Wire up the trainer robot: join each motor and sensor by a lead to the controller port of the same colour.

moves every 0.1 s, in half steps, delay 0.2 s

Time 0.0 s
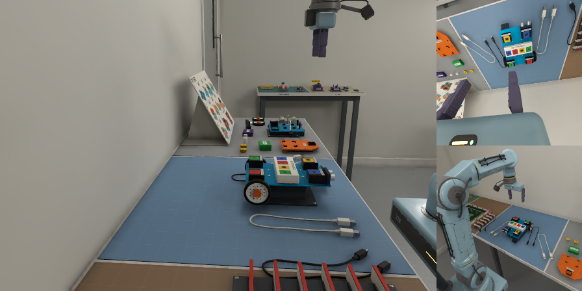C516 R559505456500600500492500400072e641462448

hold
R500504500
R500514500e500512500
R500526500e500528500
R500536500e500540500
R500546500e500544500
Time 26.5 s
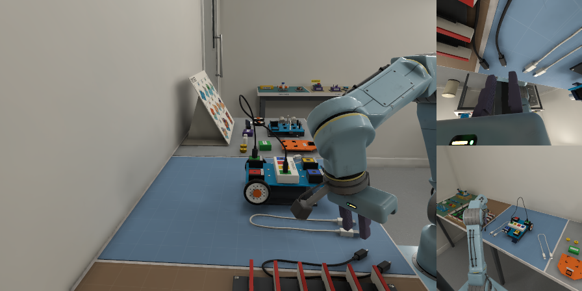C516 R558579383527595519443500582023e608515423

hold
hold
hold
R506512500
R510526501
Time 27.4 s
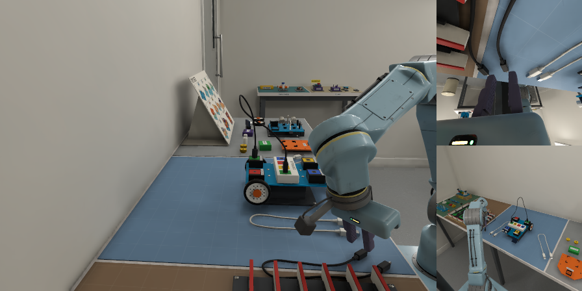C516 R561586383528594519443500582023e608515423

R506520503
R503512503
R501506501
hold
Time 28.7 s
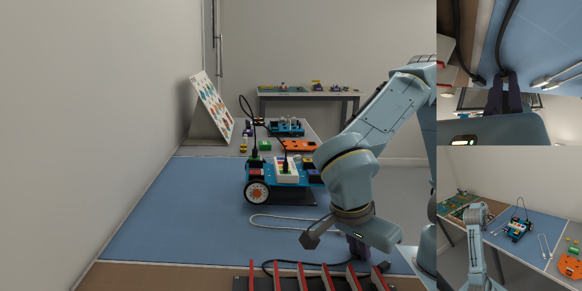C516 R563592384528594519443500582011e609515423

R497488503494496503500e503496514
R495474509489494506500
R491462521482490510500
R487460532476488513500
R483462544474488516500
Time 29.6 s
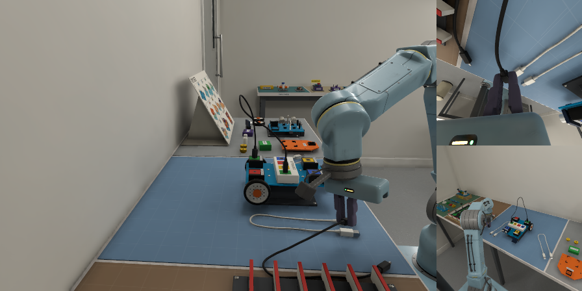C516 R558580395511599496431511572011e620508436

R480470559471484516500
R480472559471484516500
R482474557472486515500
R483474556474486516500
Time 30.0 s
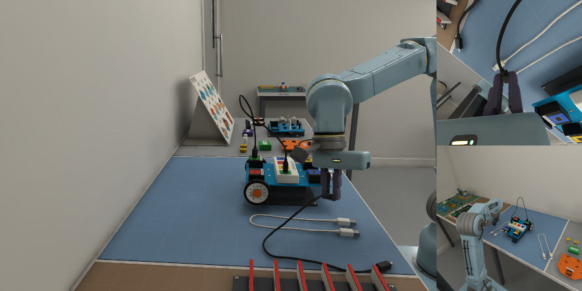C516 R554573408501597474422517560011e629504444

R483472556471486516500
R485468557469486518500
R483470558471484516500
R483472556471484516500
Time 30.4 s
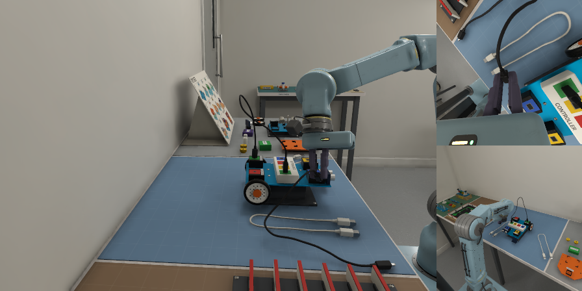C516 R550567421493588453414519548011e634503448

R482474557471486516500
R482478560471486516500
R480484559471484516500
R478494559471484516500
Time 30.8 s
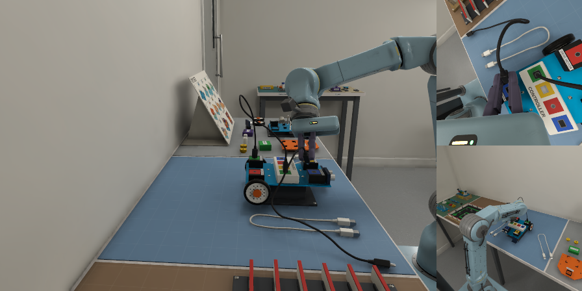C516 R547561434489574434408516534011e632504453

R476498560469486518500
R476504554471486516500
R476510549472486518500
R481514534474486516500e462526555
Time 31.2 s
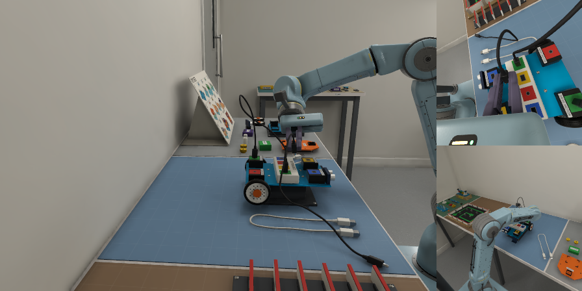C516 R542560447488556418403510521011e624507461

R488516522476488513500
R492514512483492509500
R496510502489494506500
R498506496
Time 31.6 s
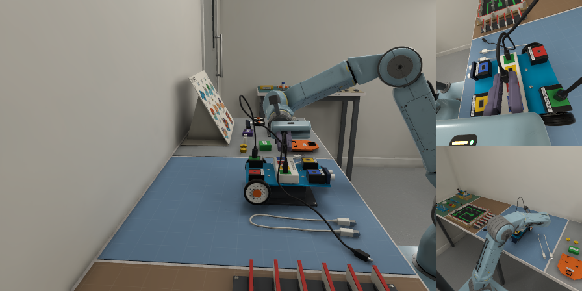C516 R538563454492537408400502510011e614513474

R500504497497498500500
hold
hold
hold
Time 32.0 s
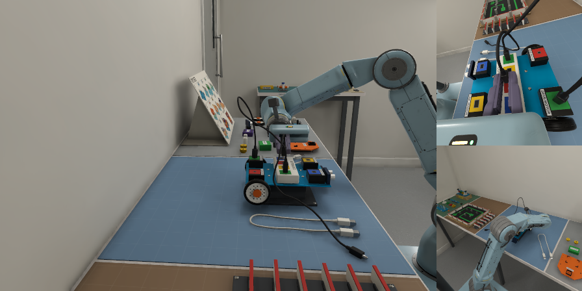C516 R538564453493534406400501508011e613514475

hold
hold
hold
hold
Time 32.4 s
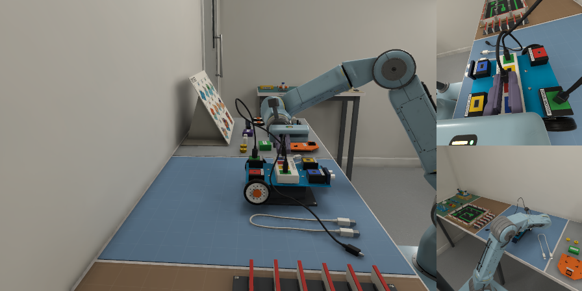C516 R538564453493534406400501508011e613514475

hold
R499504501497502503500
R499508504
R499508504496502502500
R499506501
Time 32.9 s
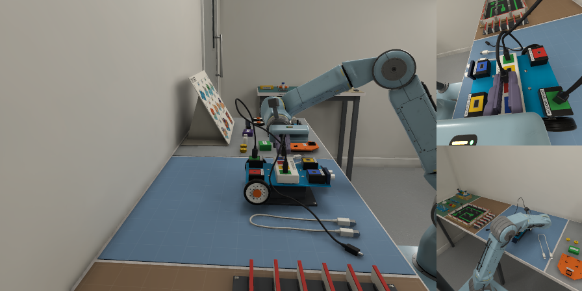C516 R538564453492533406400500509011e612514475

R500508500
R500512500
R500514500
R500514500
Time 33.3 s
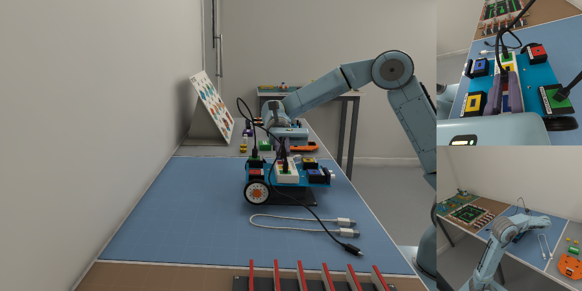C516 R538566454491532406400500509011e612515476

R499516499
R498518496
R498518496
R498514496
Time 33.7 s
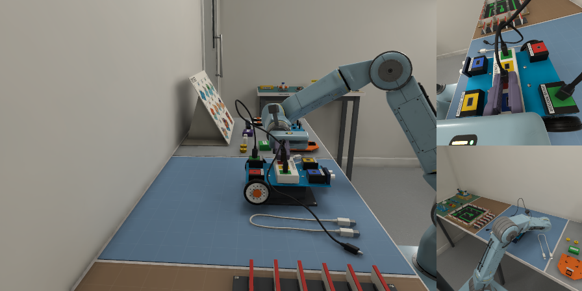C516 R538568454491531405400500509011e611515476

R498516496
hold
hold
R500508497
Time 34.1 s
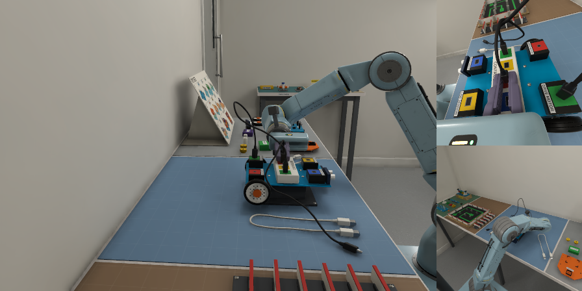C516 R538569454491531405400500509011e611515477

R499500499
R500498500
hold
hold
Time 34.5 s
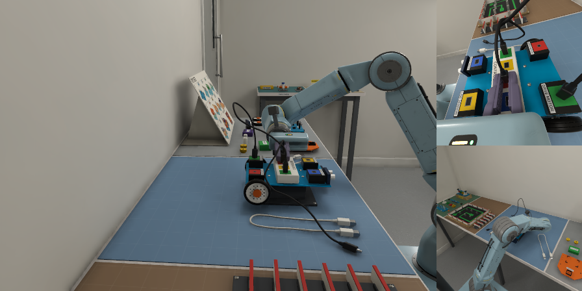C516 R538569454491532406400500509011e611515476

hold
R497500500500500500510
R494502500500500500505
hold
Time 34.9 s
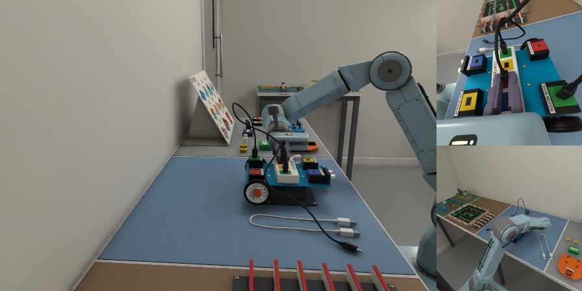C516 R538569454491532406400500509011e611515476

hold
hold
hold
hold
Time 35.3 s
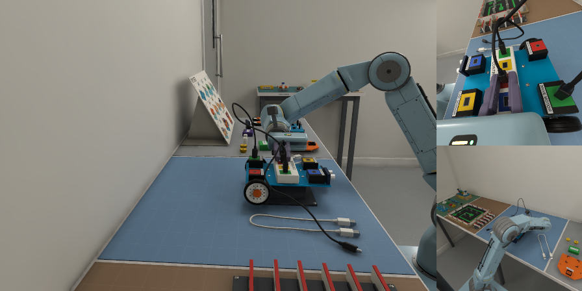C516 R537569454491532406400500509016e611516476

R503488517
R508476529501496501500
R527460520509490503500
R545450499516482504500
R551456466520476508500
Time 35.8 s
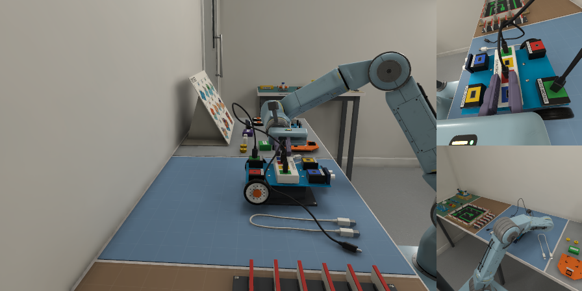C516 R538565458493533406400499507016e611516478

R544472439521472506500
R536486416521472506500
R527498404523472508511
R518508399521474506500
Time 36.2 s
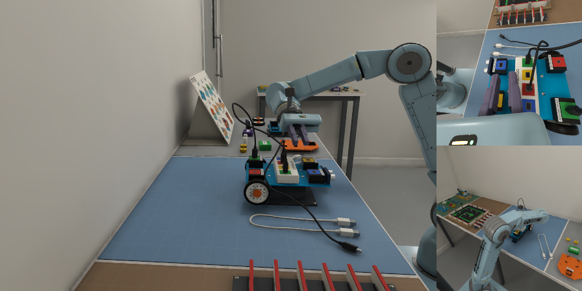C516 R549557449508547412401494488016e619510471

R513512399521474506500
R511512401520474508500
R511512398520474508500
R507520405520474505500
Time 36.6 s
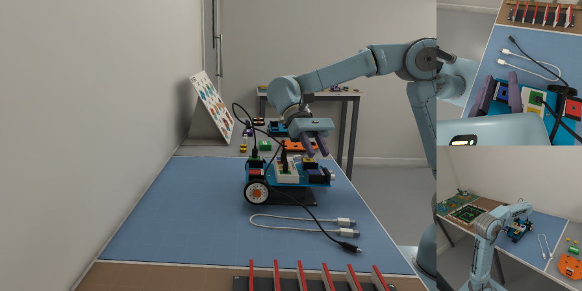C516 R553559424523563426407492465027e621507459

R503532407518470504500
R493548417513470501500
R487560427507470498500
R486568440503472494500
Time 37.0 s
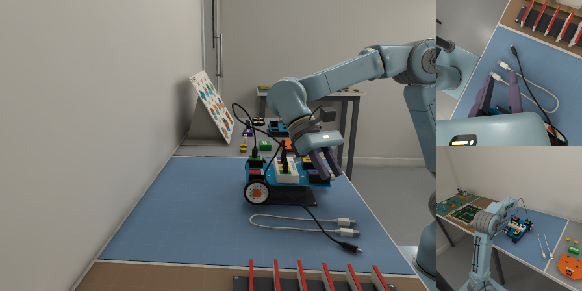C516 R554564405534572439415495447027e616509454

R490564455500476494500
R499548472498482496500
R505528483500488497500
R505514491500494497500
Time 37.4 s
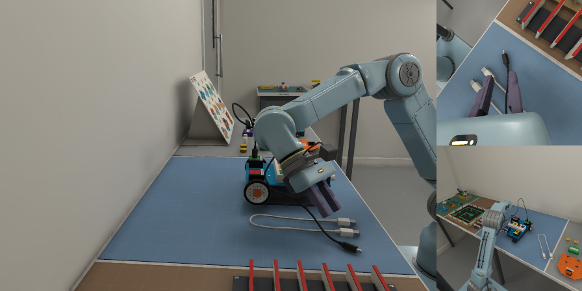C516 R551579393548571449428499431027e601516450

R503508497
R503504500500498500500
R500500500
hold
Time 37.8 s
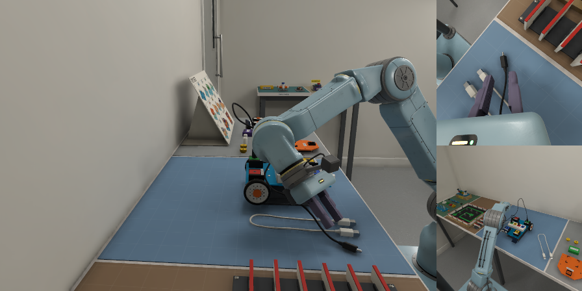C516 R552582392551571451431500428027e597519449

hold
hold
R507508496500502500500
R515518490
R522526482
